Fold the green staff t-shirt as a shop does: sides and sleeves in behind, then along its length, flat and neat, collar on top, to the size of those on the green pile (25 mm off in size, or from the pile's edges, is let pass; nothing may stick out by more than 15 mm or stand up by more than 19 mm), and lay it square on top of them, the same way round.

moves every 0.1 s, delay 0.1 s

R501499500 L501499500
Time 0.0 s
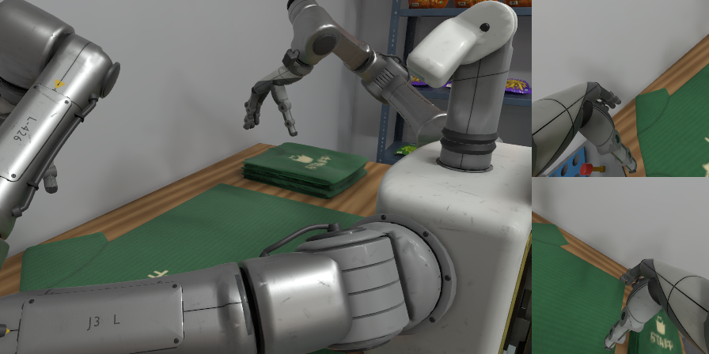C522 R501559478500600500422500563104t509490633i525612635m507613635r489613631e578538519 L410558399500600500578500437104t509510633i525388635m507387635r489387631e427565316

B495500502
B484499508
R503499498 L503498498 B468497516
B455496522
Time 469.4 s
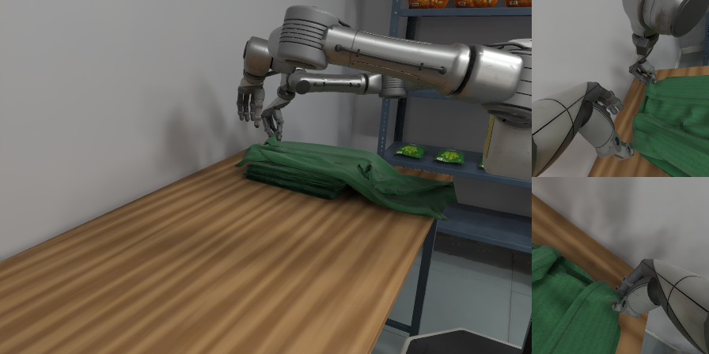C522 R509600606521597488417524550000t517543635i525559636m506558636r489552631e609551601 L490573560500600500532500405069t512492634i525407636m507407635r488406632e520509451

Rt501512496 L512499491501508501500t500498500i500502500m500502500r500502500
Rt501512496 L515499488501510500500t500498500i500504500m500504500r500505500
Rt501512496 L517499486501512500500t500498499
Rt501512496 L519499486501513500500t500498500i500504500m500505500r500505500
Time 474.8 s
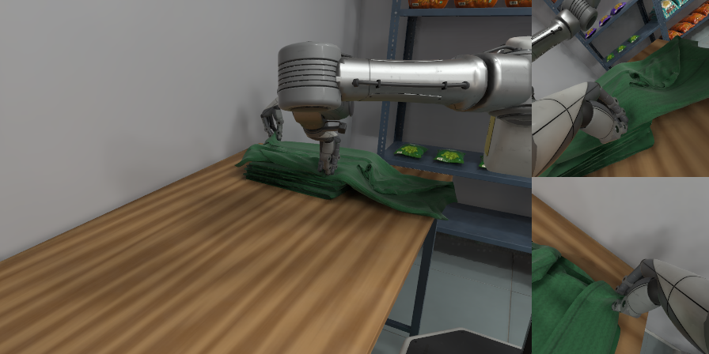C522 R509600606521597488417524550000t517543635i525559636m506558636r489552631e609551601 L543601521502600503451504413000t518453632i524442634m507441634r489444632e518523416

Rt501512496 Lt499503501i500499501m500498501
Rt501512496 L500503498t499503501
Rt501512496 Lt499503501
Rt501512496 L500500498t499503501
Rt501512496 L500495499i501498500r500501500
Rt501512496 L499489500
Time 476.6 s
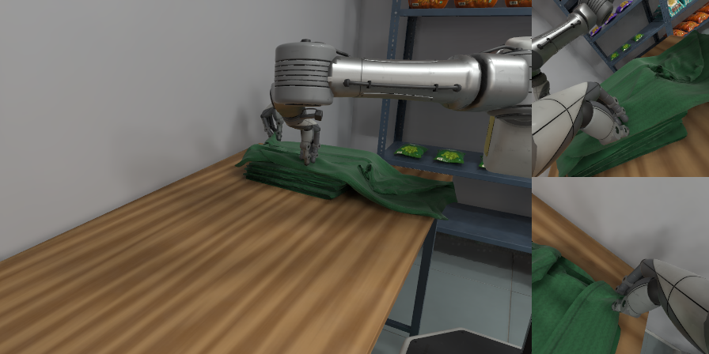C522 R509600606521597488417524550000t517543635i525559636m506558636r489552631e609551601 L530597530502600503451503413006t517461635i525438636m507438635r489438632e517523424

Rt501512496 L500512498
Rt501512496 L500507498
Rt501512496
Rt501512496
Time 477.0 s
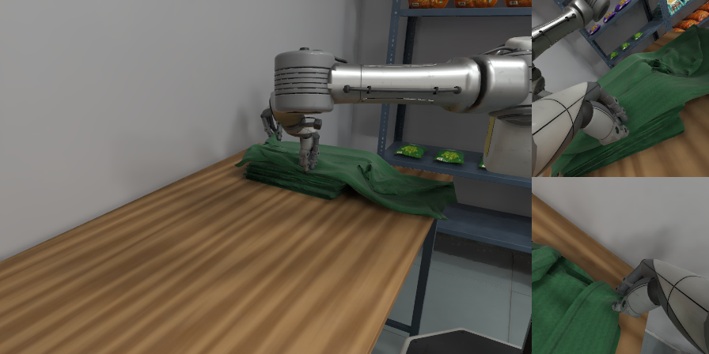C522 R509600606521597488417524550000t517543635i525559636m506558636r489552631e609551601 L530601529502600503451504413007t517461635i525438636m507438635r489438632e517526423

Rt501512496
Rt501512496 Lt500499500m500500501
Rt501512496 L501500499
Rt501512496 L500496499t500499499i499500499
Rt501512496 L499490500
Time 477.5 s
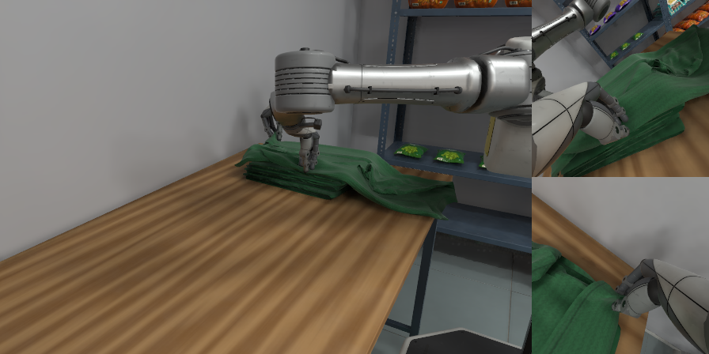C522 R509600606521597488417524550000t517543635i525559636m506558636r489552631e609551601 L530601529502600503451504413006t517461635i525438636m507438635r489438632e517526423

Rt501513496 L497484501
Rt501513496 L495485504
Rt501512496 L492490507i501500501
Rt501512496 L487494512
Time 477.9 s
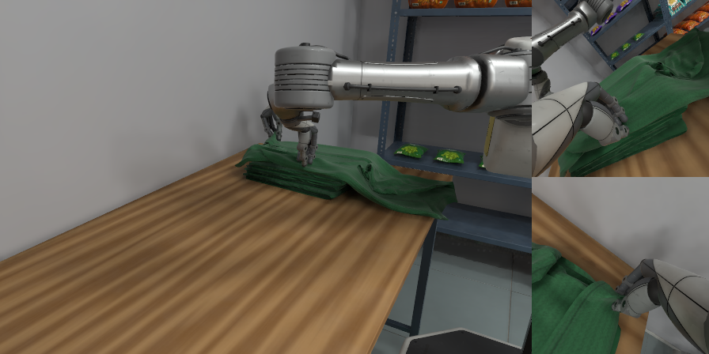C522 R509600606521597488417524550000t517543635i525559636m506558636r489552631e609551601 L528596530502600503452503413006t517460634i524438635m507438636r489438632e517524423

Rt501512496 L482497516
Rt501512496 L480498517
Rt501512496 L482498516e499506521
Rt501512496 L487500511e500505515
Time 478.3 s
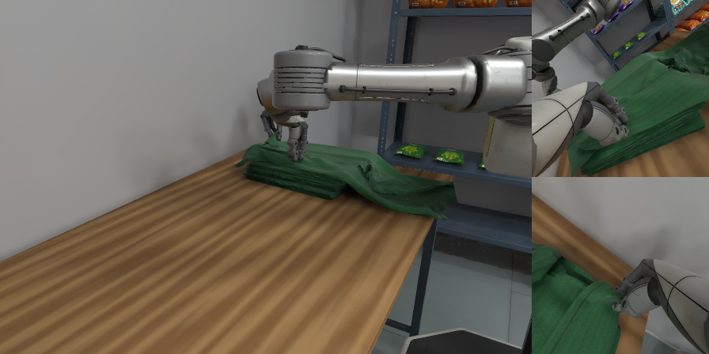C522 R509600606521597488417524550000t517543635i525559636m506558636r489552631e609551601 L521595536502600503451503413006t517460634i525438636m507438636r489438632e516526429

Rt501513496 L493503506e500504511
Rt501513496 L498509501
Rt501512496 L499514498
Rt501512496 L499515496
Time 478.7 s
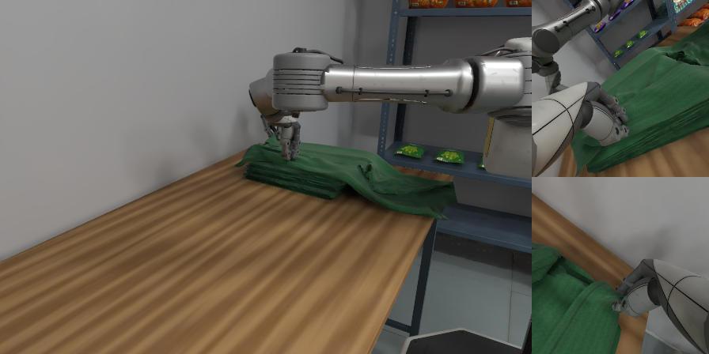C522 R509600606521597488417524550000t517543635i525559636m506558636r489552631e609551601 L517597539502600503451503413006t517460634i525438636m507438636r489438632e516527433

Rt501512496 L500513496
Rt501512496 L501507498t500500501
Rt501512496 L501504498
Rt501512496
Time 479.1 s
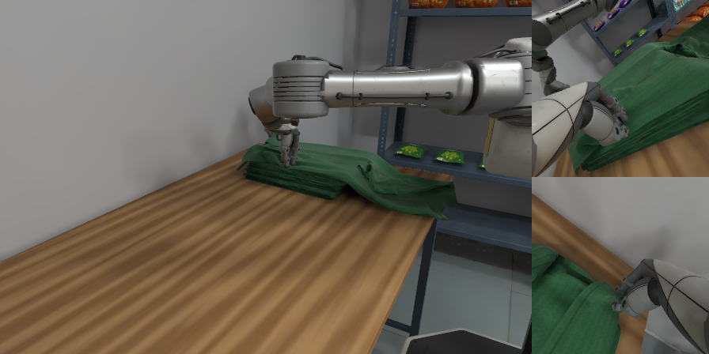C522 R509600606521597488417524550000t517543635i525559636m506558636r489552631e609551601 L516601539502600503451504413006t517461634i525438636m506439635r489438632e516530433

Rt501512496 Lm500499500r500500499
Rt501512496
Rt501512496 Lt500501500i499500500
Rt501512496 L500500499
Rt501512496 L500496499r500500501
Rt501512496 L499490500
